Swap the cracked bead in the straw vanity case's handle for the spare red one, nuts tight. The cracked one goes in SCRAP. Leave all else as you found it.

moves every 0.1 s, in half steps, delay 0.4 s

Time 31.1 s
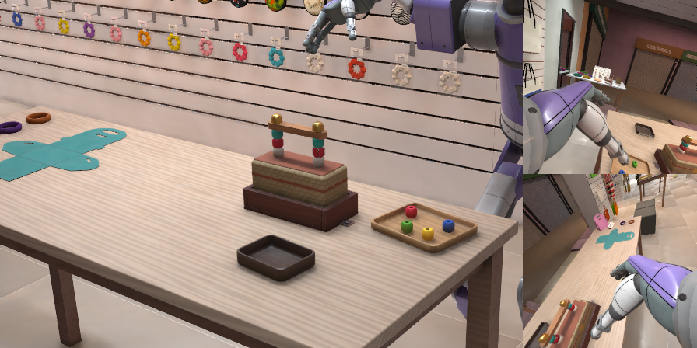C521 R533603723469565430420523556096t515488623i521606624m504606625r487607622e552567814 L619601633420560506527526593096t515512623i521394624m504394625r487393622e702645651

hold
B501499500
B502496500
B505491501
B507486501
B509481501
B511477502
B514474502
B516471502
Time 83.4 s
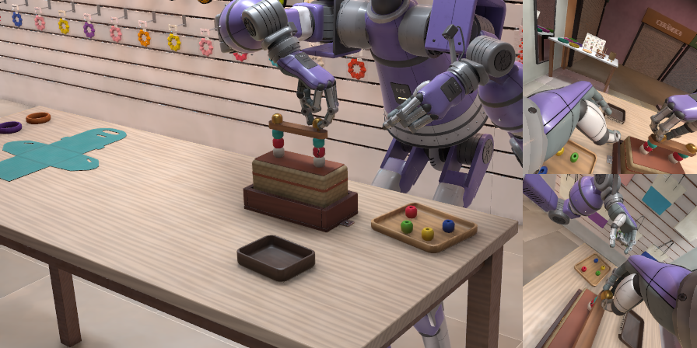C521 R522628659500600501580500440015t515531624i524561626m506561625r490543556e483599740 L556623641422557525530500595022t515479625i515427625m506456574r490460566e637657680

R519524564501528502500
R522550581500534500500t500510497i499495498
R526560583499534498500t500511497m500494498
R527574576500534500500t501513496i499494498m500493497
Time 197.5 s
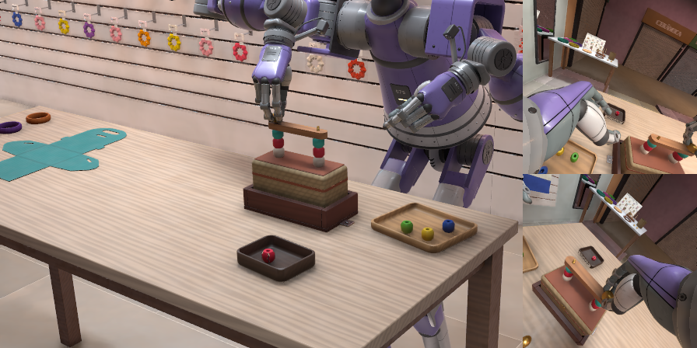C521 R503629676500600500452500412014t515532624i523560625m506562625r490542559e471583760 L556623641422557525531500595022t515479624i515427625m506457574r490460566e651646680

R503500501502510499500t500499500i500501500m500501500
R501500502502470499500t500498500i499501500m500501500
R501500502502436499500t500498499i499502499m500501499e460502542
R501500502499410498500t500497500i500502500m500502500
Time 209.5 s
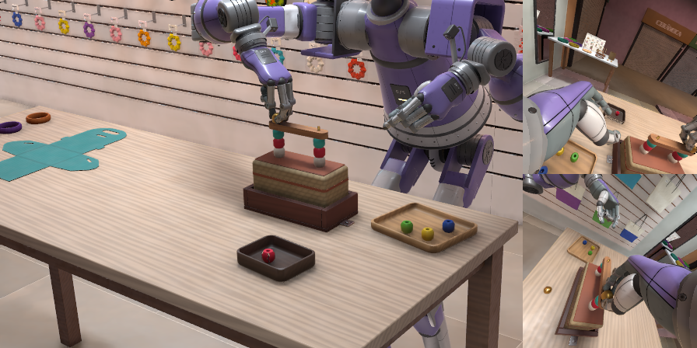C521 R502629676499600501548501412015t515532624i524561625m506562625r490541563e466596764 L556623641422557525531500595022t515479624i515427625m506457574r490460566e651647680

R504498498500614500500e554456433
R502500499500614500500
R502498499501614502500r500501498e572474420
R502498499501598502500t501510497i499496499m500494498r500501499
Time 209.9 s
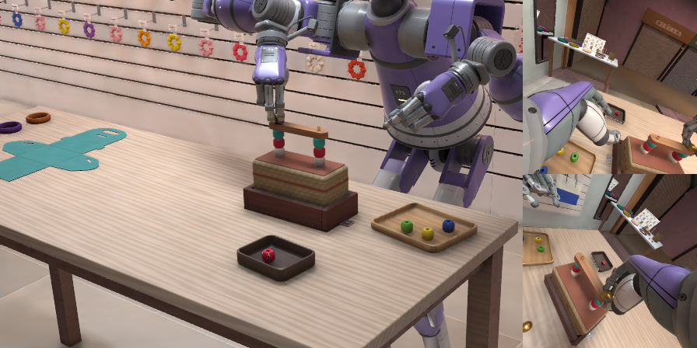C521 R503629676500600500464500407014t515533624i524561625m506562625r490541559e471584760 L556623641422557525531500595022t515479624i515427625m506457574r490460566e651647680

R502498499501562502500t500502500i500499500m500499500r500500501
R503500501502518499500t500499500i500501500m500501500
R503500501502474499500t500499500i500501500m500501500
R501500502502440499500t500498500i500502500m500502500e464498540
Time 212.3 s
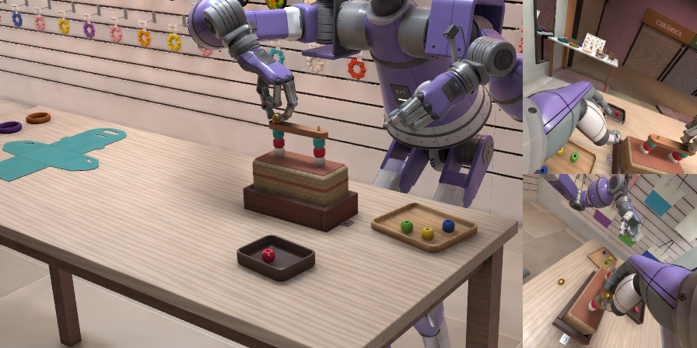C521 R502629676500600500582500443016t516532623i523562625m506562624r490540562e469601757 L556623641422557525531500595022t515479624i515427625m506457574r490460566e651647680

R500500500500594500500
R503500501500600500500e494454532
R503500501499600498500m500495498r500501499
R502500499499606498500
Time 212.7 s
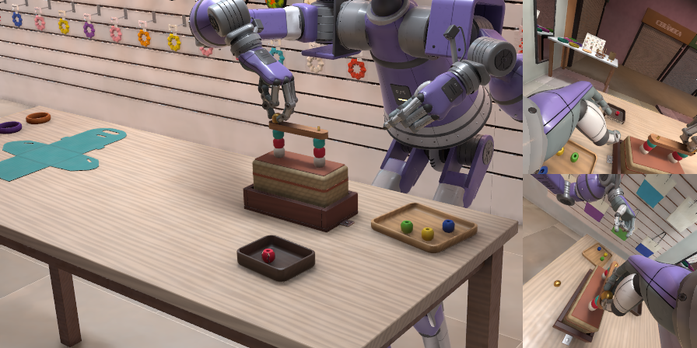C521 R502629676500600500566500425015t516532623i523562624m506562624r490541558e466598762 L556623641422557525531500595022t515479624i515427625m506457574r490460566e651647680

R502500499500610500500e531448464
R502500499500614500500
R502500499500612500500e556458432
R502500499502612499500
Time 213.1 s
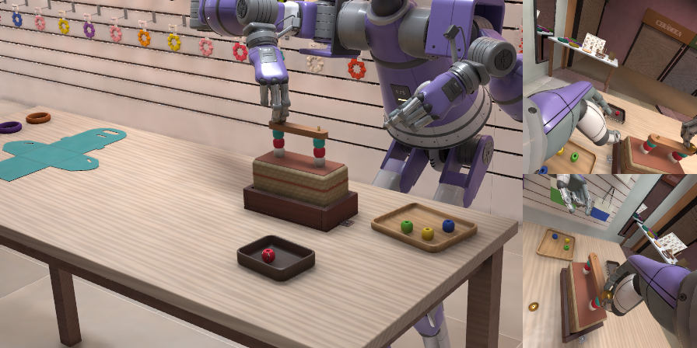C521 R502629676500600500499500400015t515533623i523562624m506562625r490542556e467589765 L556623641422557525531500595022t515479624i515427625m506457574r490460566e651647680

R502500499503614501500
R502500499503590501500t500507499i500497500m500497499e560488437
R503500501501552502500t500501500i500499500m500499500
R501500502500508500500t500499500i500501500m500501500
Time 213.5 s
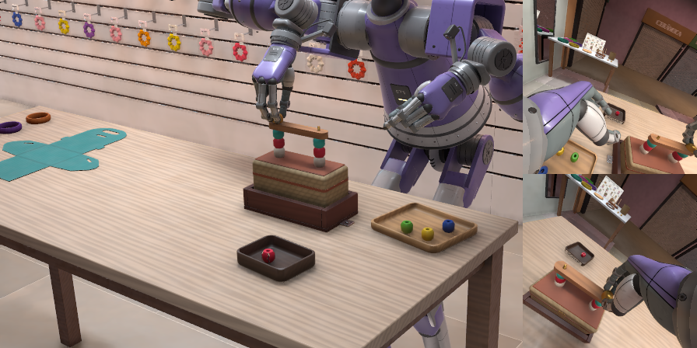C521 R503629676501600500426500433015t515532623i523562624m506562625r490543556e478580752 L556624641422557525531500595022t515479624i515427625m506457574r490460566e651647680

R501502502502468499500t500498500i500502500m500501500
R500500500502434499500t500498500i500502500m500502500
R500498500500408500500t500498500i500502500m500503500e444508563
R499498503500396500500
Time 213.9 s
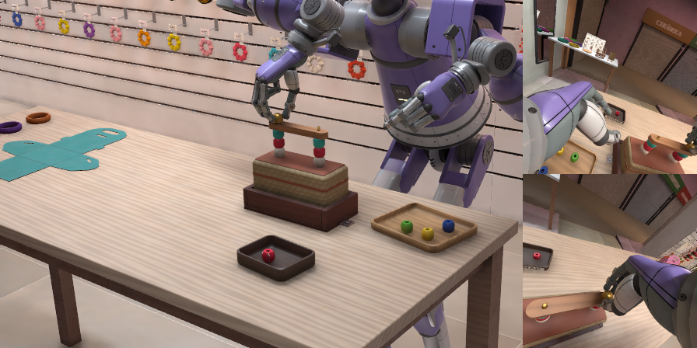C521 R503629676500600500402500478017t515532624i524563625m506563625r490543556e485579744 L556623641422557525531500595022t515479624i515427625m506457574r490460566e651647680

R499498503500388500500t500498500m500502500r500499501
R498500501499390498500t500497500i500501500m500502500r500499505
R497500499499394498500i500502500r500499505e462542550
R497500499499396498500t500497500r500499506
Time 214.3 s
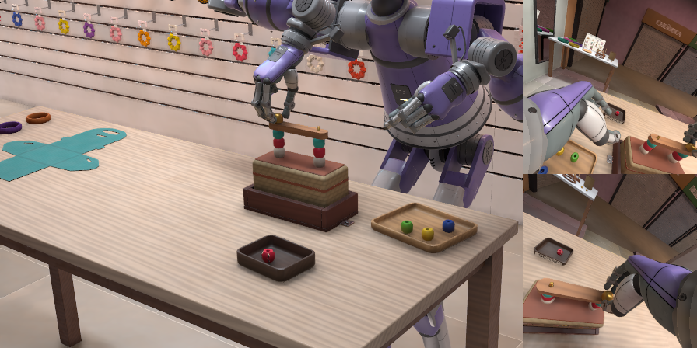C521 R503629676500600500427500432022t515529624i524566625m506566625r490543556e474581756 L556623641422557525531500595022t515479624i515427625m506457574r490460566e651647680

R497498499499396498500r500499505
R497500499501396497500t500501501i500499501m501498501r500499504
R497502499502396499500t500508501i500493501m501492501
R499504498500398500500t500501500i500499500m500499500e522532445
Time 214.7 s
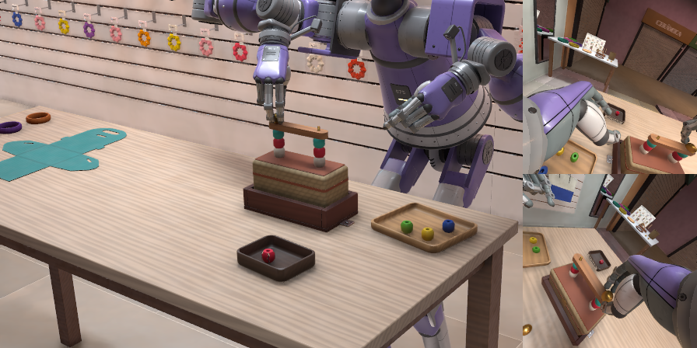C521 R503629676499600501497500400027t515526624i524567625m506568625r490541561e466590766 L556623641422557525531500595022t515479624i515427625m506457574r490460566e651647680

R502502499497432499500t501507498i500495498m500496498r500500499
Rt500504500i500494500m500498500r500500501
R500500500500518500500t500498500i500496500m500500501
R500500500501552502500t500499500i500501500m499500500
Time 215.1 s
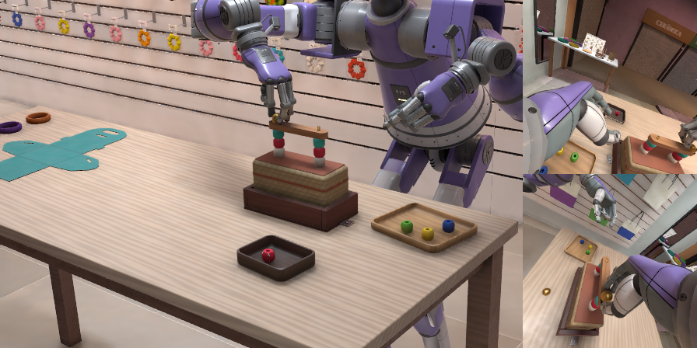C521 R502629676499600501560501420024t515528624i524566626m507566626r490540565e466598762 L556623641422557525531500595022t515479624i515427625m506457574r490460566e651647680

R498500501501578502500t501507498i499500499m500497498r500500499e482468545
R500500500500594500500t501512497i499496498m500495497r500500497
R501500502500600500500t502515496i499493498m500493497
R503500501500604500500r500500497
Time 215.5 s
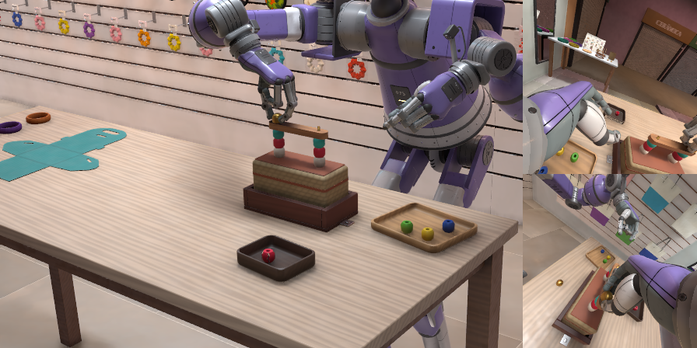C521 R502629676500600500573500432019t514528624i524561626m506563626r490540566e467599760 L556623641422557525531500595022t515479624i515427625m506457574r490460566e651647680

R503498501500606500500i499493498r500500497e522446485
R504500498500610500500m500493498
R504500498498612501500r500500497
R502498499498614501500t501512496e558460431
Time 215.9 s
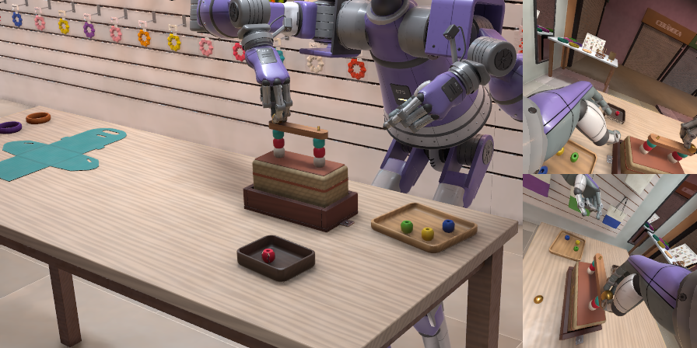C521 R502629676499600501523501403016t515532624i524562625m506562624r490540564e466592766 L556623641422557525531500595022t515479624i515427625m506457574r490460566e651647680

R502500499500614500500r500501497
R502500499503612501500e573478422
R502498499503586501500t501506499i499497499m500497499r500500499
R503498501501544502500t501500500i500501500m500501500r500499502
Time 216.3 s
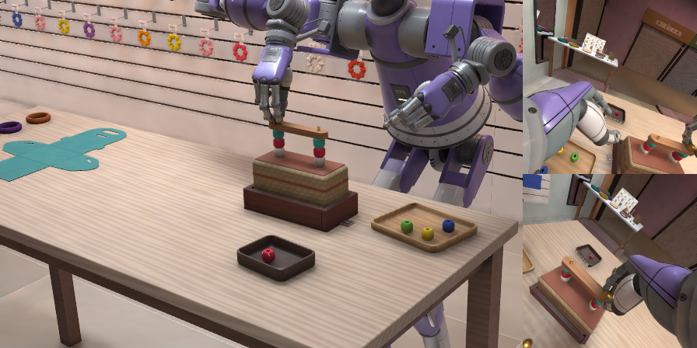C521 R503629676500600500439500421015t515532624i524562625m507562625r490540560e475580756 L556623641422557525531500595022t515479624i515427625m506457574r490460566e651647680

R503500501500498500500t500499500r500499502
R503500501502460499500t500498500i500501500m500501500
R501500502502428499500t500498500i500502500m500502500e457502548
R498500501500404500500t500497500i500503500m500503500
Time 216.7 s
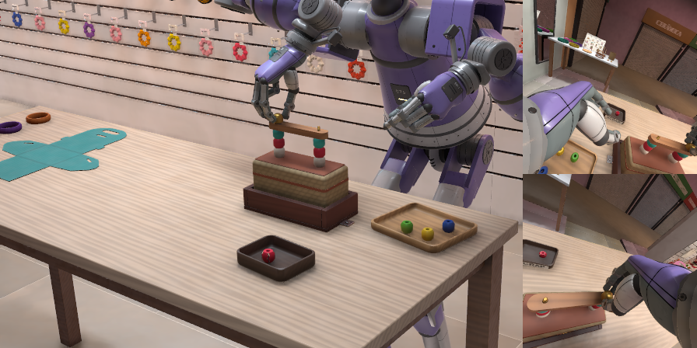C521 R503629676500600500403500474016t515532624i524562625m507562625r490541558e485577745 L556623641422557525530500595022t515479624i515427625m506457574r490460566e651646680

R499498503500392500500t500497500i500503500m500503499
R499498503499390498500i500503500m500503499r500500501e442534571
R498498501499392498500t500498500m500502500r500500503
R497498499499394498500t500498500r500500505
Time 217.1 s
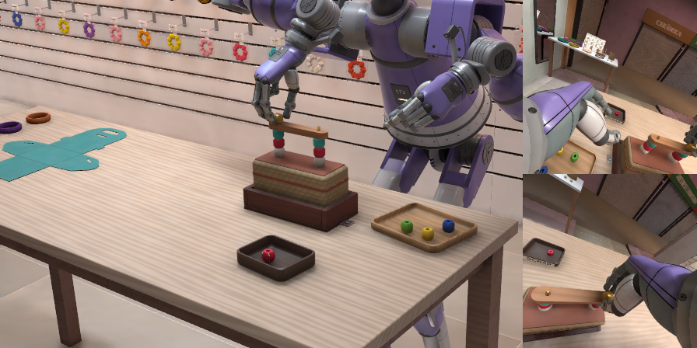C521 R503629676500600501417500444021t515529624i524565625m507566626r490540560e477579753 L556624641422557525531500595022t515479624i515427625m506457574r490460566e651647680

R497500499500396500500i500501500
R497502499501398497500r500500503
R497502499501396497500t500503500i500496500m500496500
R499502498499394498500t500509500i500490500m500491500
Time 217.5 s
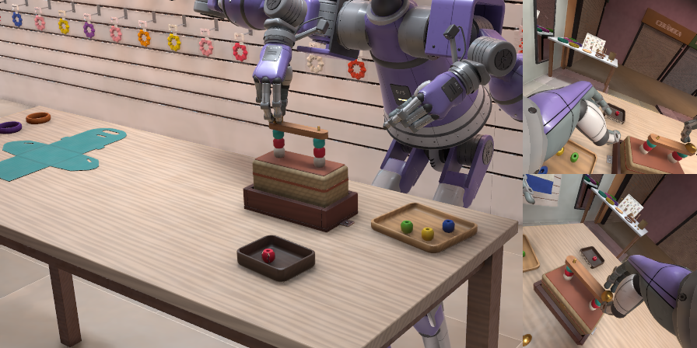C521 R503629676499600500482500402027t515527624i524568625m507569625r490540562e467587765 L556623641422557525531500595022t515479624i515427625m506457574r490460566e651647680

R499504498498402501500t501501500i500499500m500499500
R500502500498440501500i500499500m500499500
R500502500500476500500t500501500i499498500m500498500
Rt500509499i499493499m499494499r500500499
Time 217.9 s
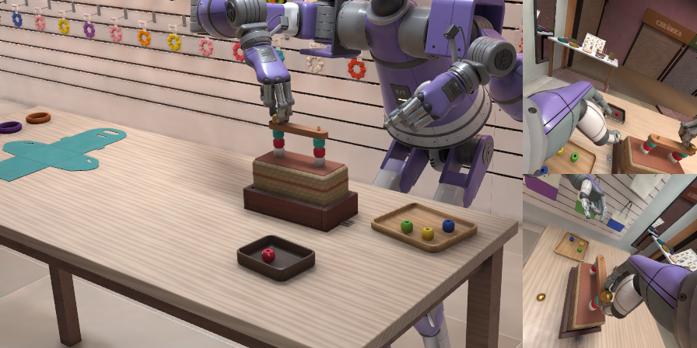C521 R502629676500600501555501417025t515527624i524566625m507567625r490540565e467598762 L556623641422557525531500595022t515479624i515427625m506457574r490460566e651647680

Rt500499501i500499500m500499500
R500500500t500501500i500499500m500498500r500500501
Rt501507498i499496499m500496498r500500499
R500500500500508500500t501514496i499493498m499493497r500500497
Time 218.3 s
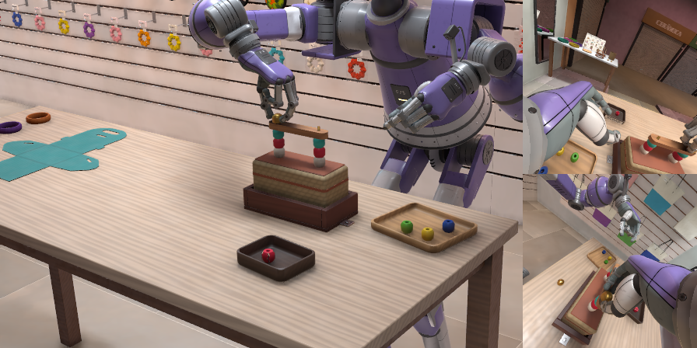C521 R502629676500600500582500442019t515529624i524562626m507563625r490540566e469601757 L556623641422557525531500595022t515479624i515427625m506457574r490460566e651647680

R498500501500532500500t501515495i499492497m499493496
R498500501500558500500t501515495m500492497r500500497e481482538
R500500500500582500500t501514496r500500497
R501500502500594500500i498492498
R503500501500600500500r500501497
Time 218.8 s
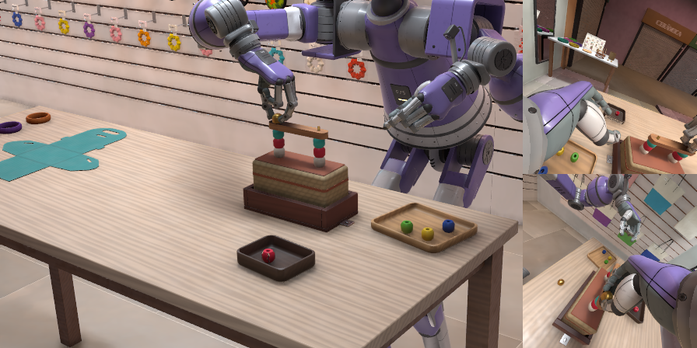C521 R502629676500600500580500441016t515531624i523561625m506562625r490540564e469601757 L556623641422557525531500595022t515479624i515427625m506457574r490460566e651647680

R503500501500604500500e510444506
R503500501500606500500
R502500499500612500500t502514496i499492497r500501498
R502500499500616500500e549456438
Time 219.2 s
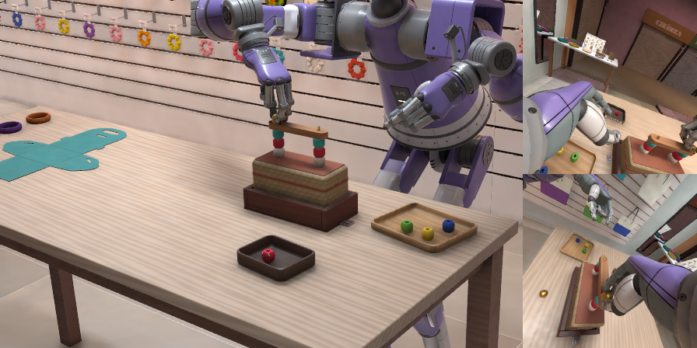C521 R502629676499600500538501408015t515532624i524561625m506562625r490540560e465595765 L556623641422557525531500595022t515479624i515427625m506457574r490460566e651647679

R502500499501616502500
R502500499501614502500r500501499e568470422
R502500499501606502500t502512497i499493498m499493498
R504500500501576502500t501505499i499497499m500497499
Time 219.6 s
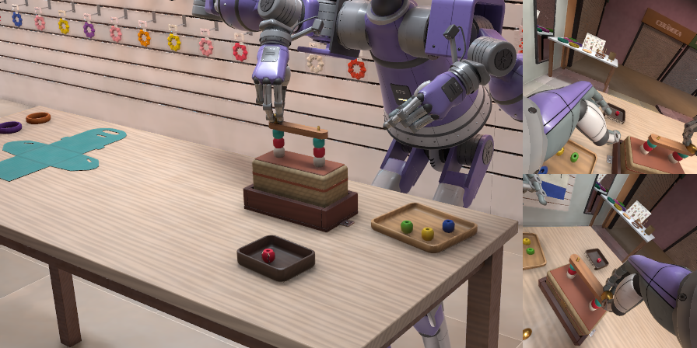C521 R502629676501600500453501412015t515532624i524560625m506562625r490542557e472582759 L556624641422557525531500595022t515479624i515427625m506457574r490460566e651647680

R504500500503536501500t500499500i500501500m500501500r500499501
R501500502502488499500i500501500
R501500502502452499500t500498500i500501500m500501500e473496531
R501500502500424500500t500498500i500502500m500502500
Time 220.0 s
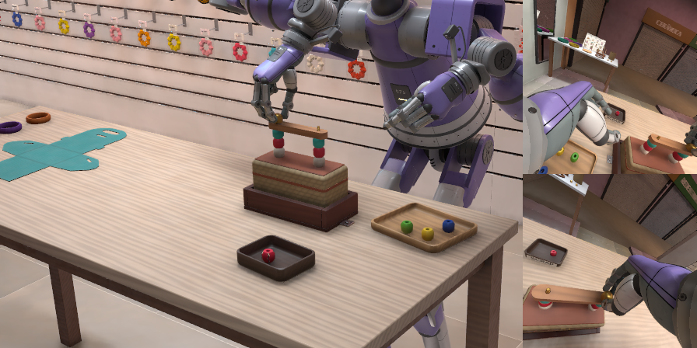C521 R502629676500600500407500464015t514531624i524560625m506562625r490543556e482578747 L556623641422557525530500595022t515479624i515427625m506457574r490460566e651646680

R501500502500400500500t500496500i500505500m500505500
R499498503500390500500t500496500i499507499m500506499r500499504e438526573
R498498501499388498500t501497500i499505499m500503499r500499505
R498498501499392498500i500502500m500501500r500499506
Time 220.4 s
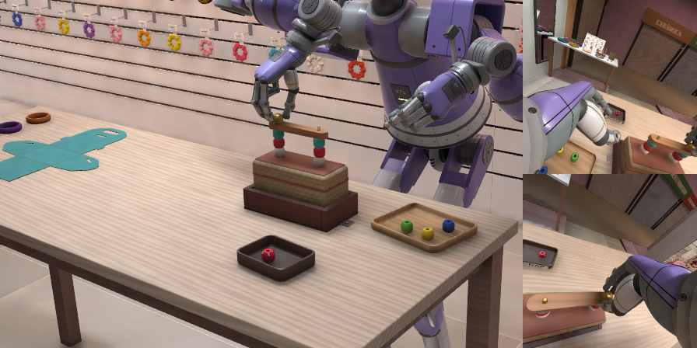C521 R503629676500600501410500457019t514529624i524563626m506564626r490542557e480578750 L556624641422557525531500595022t515479624i515427625m506457574r490460566e651647680

R496500500499394498500r500500505
R497500499500396500500r500500504e479542521
R497502499499398498500
R499502498501396497500t500504500i500495500m500495500
